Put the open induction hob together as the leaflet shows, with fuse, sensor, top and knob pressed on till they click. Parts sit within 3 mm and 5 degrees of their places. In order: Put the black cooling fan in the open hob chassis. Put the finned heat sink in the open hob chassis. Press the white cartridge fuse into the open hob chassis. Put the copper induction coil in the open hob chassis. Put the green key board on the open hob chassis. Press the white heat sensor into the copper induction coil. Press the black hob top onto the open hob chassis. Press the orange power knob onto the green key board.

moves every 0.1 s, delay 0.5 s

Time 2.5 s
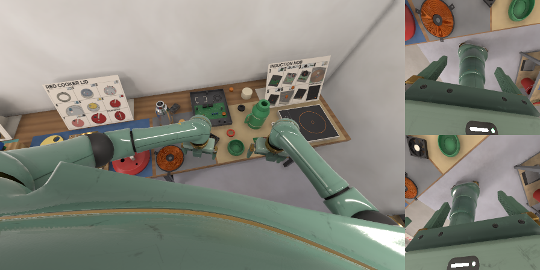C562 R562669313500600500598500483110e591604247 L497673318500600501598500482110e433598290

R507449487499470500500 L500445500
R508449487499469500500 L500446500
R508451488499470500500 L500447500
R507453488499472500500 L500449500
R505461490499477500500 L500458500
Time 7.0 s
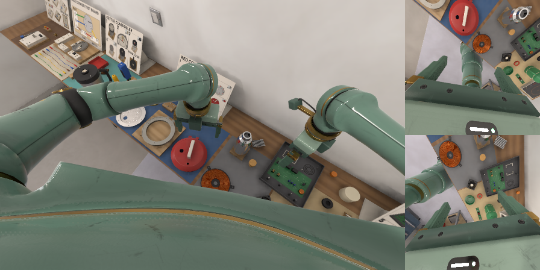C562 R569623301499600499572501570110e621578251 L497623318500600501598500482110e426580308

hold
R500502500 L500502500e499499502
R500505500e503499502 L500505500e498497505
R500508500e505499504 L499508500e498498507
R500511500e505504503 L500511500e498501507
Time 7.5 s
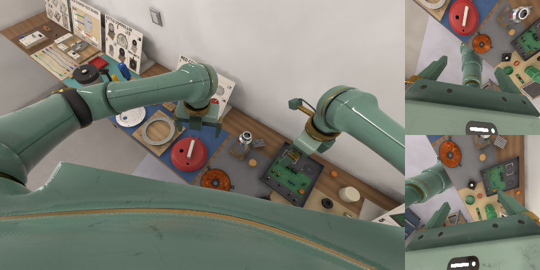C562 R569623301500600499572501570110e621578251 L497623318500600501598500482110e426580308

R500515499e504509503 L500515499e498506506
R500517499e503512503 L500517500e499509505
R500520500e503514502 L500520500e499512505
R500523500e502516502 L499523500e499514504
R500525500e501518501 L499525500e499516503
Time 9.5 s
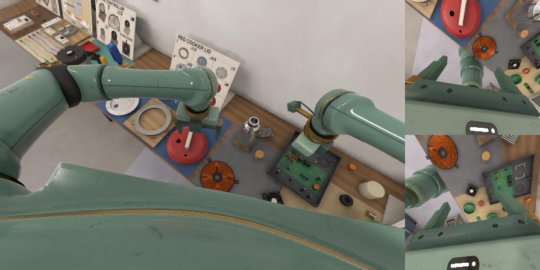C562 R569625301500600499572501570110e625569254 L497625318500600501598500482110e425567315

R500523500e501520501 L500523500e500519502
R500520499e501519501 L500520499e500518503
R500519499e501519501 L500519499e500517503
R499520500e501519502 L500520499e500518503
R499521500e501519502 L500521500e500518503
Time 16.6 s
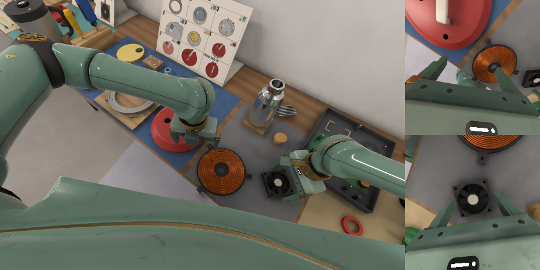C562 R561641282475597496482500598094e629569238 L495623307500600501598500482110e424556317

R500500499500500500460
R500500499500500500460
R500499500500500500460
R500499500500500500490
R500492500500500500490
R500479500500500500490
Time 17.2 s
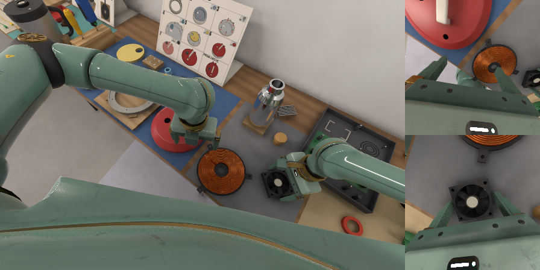C562 R561645282475597496482500598094e628571238 L495623307500600501598500482110e424556317

R505467502500501500500
R513460505500504500500
R525467509500507500500
R539482514499510500500
R548493517499513501500
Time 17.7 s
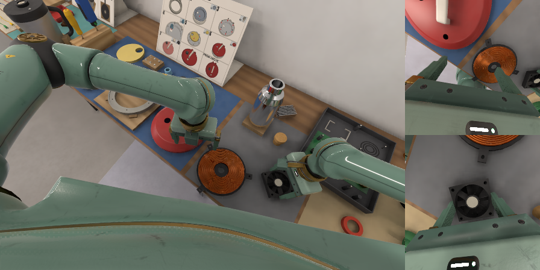C562 R561643282474597496482500598079e628571238 L495623307500600501598500482110e424556317

R551497518500514500500
R550498518501514499500
R549498518501514499500
R550497518500514500500
R549498517500513500500
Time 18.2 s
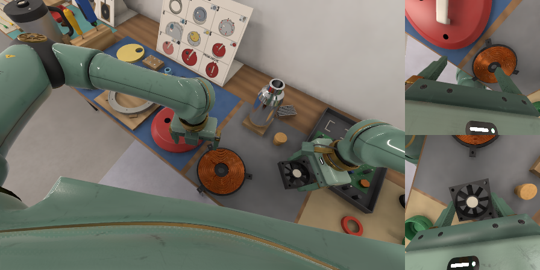C562 R572627286474597498492500600079e634559235 L495623307500600501598500482110e424556317

R550498518500513499500
R551497518500514499500
R550497517500514499500
R549498517501513499500
R549498518501513499500
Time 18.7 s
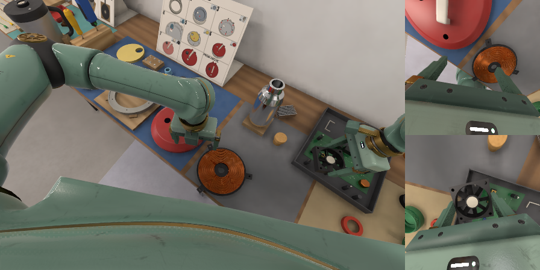C562 R599626297474596505519500598079e637552229 L495623307500600501598500482110e424556317

R549498518500514499500
R547500517500513499500
R543503516500512498500
R530510511500509498500
R514519505500504499500
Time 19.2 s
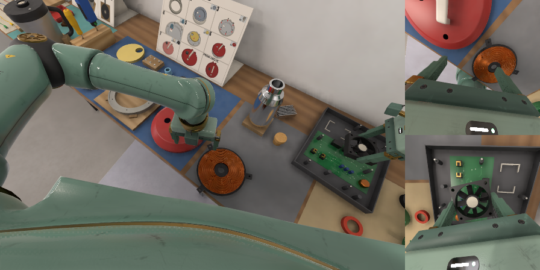C562 R629625308476596512545500589079e636553233 L495623307500600501598500482110e424556317

R504518501
R500509500
hold
hold
hold
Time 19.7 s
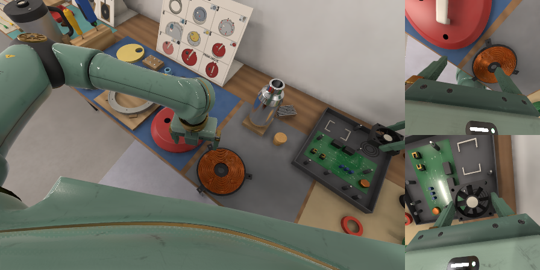C562 R650627316479597516562500579079e633557242 L495623307500600501598500482110e424556317

hold
R502504497
R504510495
R504512497501501500500
R502510499
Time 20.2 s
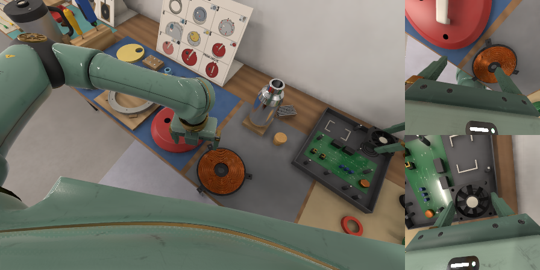C562 R651632316480597516562500578079e632559244 L495623307500600501598500482110e424556317

R500506499
hold
hold
hold
hold
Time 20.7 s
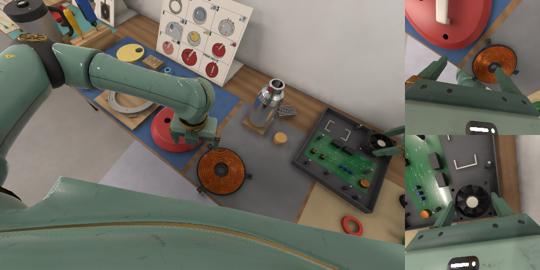C562 R652636315480596517563500578079e631561244 L495623307500600501598500482110e424556317

hold
R500498500
hold
R500499500
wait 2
R500500500
R500502499
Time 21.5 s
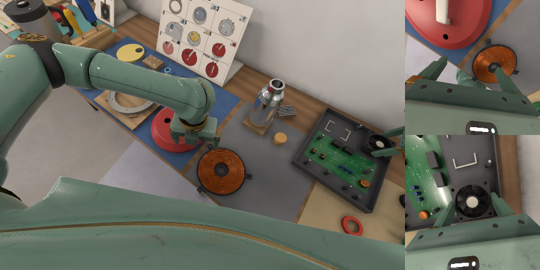C562 R652637315480597517563499578079e631562245 L495623307500600501598500482110e424556317

R500503499
R500504499
R500504500
R500504500
R500504500
R500504500
R500504500
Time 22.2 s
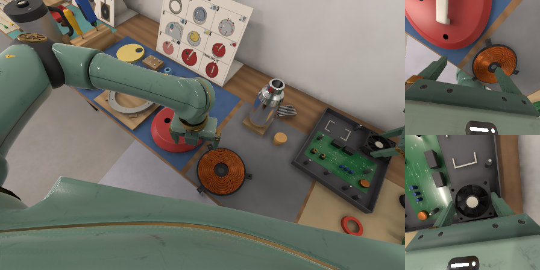C562 R652638315480596517563500578079e630562245 L495623307500600501598500482110e424556317

R499504499
R500504499
R500504500
R500503500
hold
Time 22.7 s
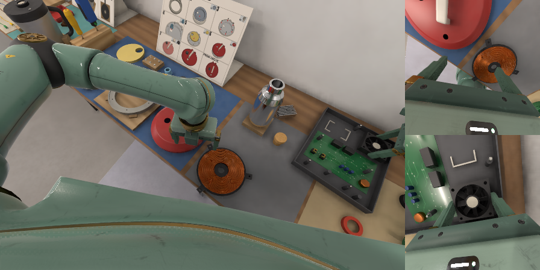C562 R653641315480596517563500578079e629564247 L495623307500600501598500482110e424556317

hold
R499501500500500500514
R499500500500500500511
hold
R500499500
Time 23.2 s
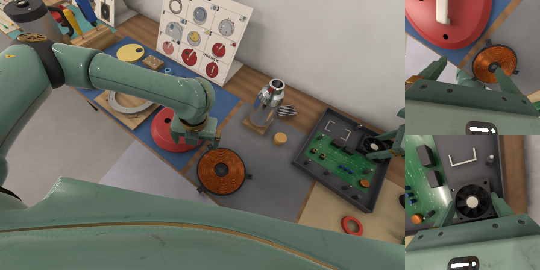C562 R653643315480597517563500577079e629565247 L495623307500600501598500482110e424556317

hold
hold
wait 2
R500485500
R498471502500499500496e509483490
R489467510500496499500
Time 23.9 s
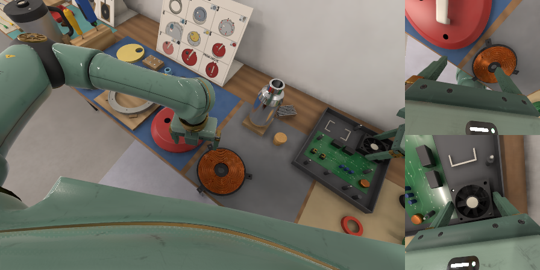C562 R652643315480597517563500577090e628565248 L495623307500600501598500482110e424556317

R477472520499492498496
R468483529498488497500
R464495534498487496495
R461500536498486496500
R461500536498485496495
R462500536498485496500
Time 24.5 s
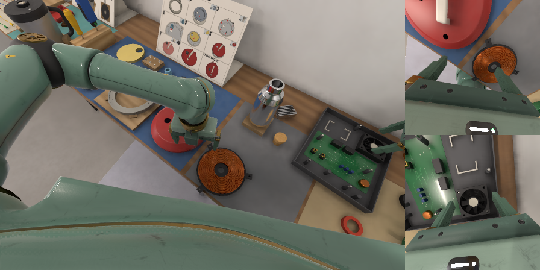C562 R649632318480597516560499580082e631560245 L495623307500600501598500482110e424556317

R462500536499486496495
R462499535499486495500
R461499535499486495495
R459499532499486495500
R455499527498485495500
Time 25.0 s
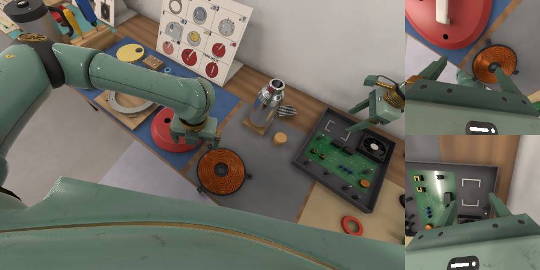C562 R629629337484599507537499593072e624561261 L495623307500600501598500482110e424556317

R452500515499484495500e478498516
R450500503500485495500
R455504494500487496500
R462509492500489497500
R477517495500493498500
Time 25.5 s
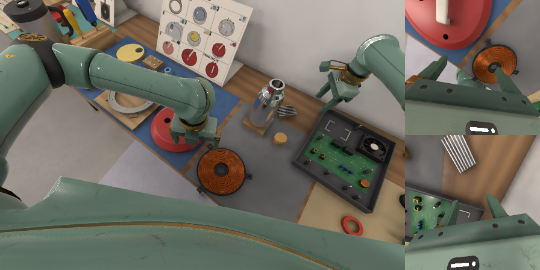C562 R607629355492600501510500599062e605561281 L495623307500600501598500482110e424556317

R491521498
R499515499
hold
hold
R500499499
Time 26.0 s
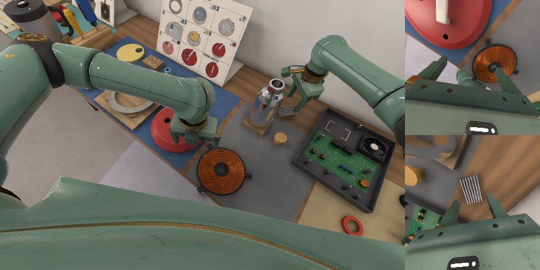C562 R584632355500600500485500599062e598563285 L495622307500600501598500482110e424556317

R500501499
R501508499501501500500
R502514499
R502516499
R501514500
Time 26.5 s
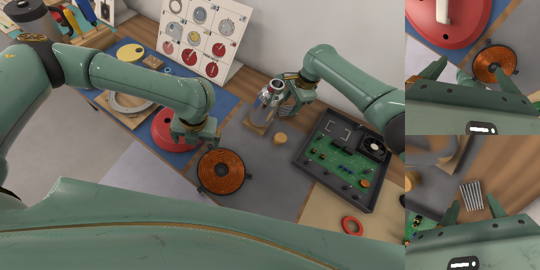C562 R583637355500600500484500599062e596566285 L495622307500600501598500482110e424556317

R499508500
hold
hold
hold
hold
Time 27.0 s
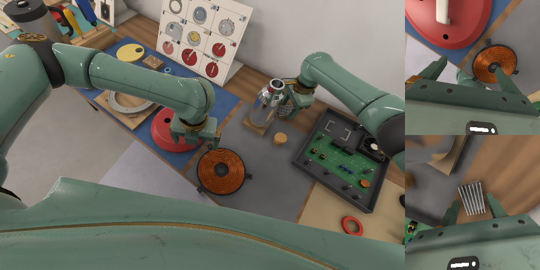C562 R584643354500600500485500599062e594568285 L495623307500600501598500482110e424556317

R500500500500500500460
R500500500500500500460
R500499500500500500460
R500499499500500500490
R500496499500500500490
R500484500500500500490
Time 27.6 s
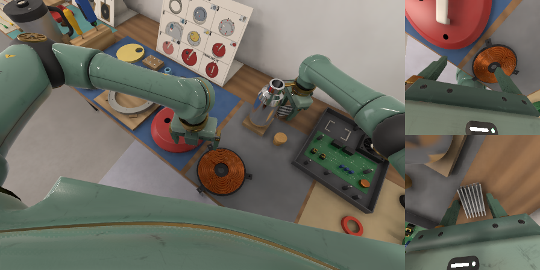C562 R583645355500600501485499599062e593569285 L495623307500600501598500482110e424556317

R502471500500501500500
R509461495500505500500
R519460490500510500500
R532472484500517501500
R543486479499523501500e532489479
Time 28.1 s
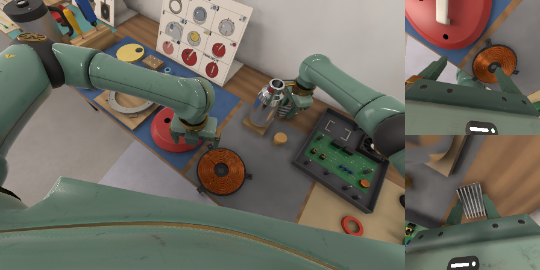C562 R583644354500600500485500599044e593569285 L495623307500600501598500482110e424556317

R549494476499526501500e530491477
R549495477500526501500e526493476
R549495476500526500500e524493476
R547497476500525500500
R544499479500523500500
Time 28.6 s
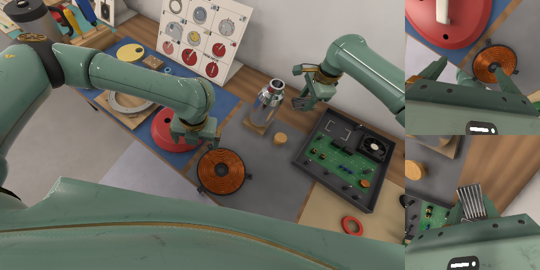C562 R594627350500600501505499600044e606562280 L495623307500600501598500482110e424556317

R538503482500520500500
R523513489499512500500
R508520495
R501514499500500499500
hold
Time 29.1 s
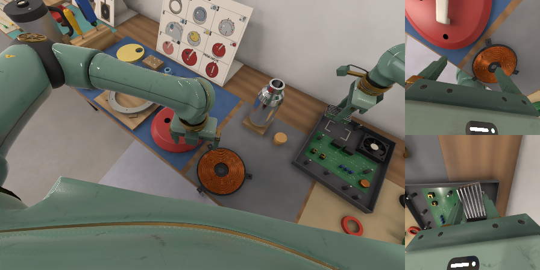C562 R621625338500600501551499586044e621558267 L495623307500600501598500482110e424556317

hold
hold
R499508500
R499517500
R500519499
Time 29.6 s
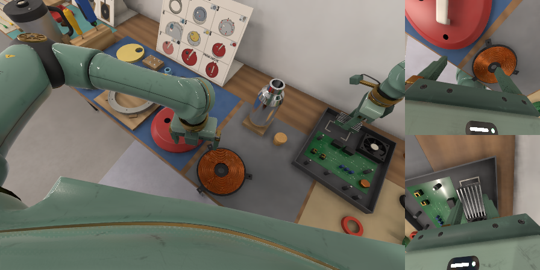C562 R629632334500600500563500578044e622560263 L495623307500600501598500482110e424556317

R500516499
R500509500501501500500
hold
R500499499500500500500
hold
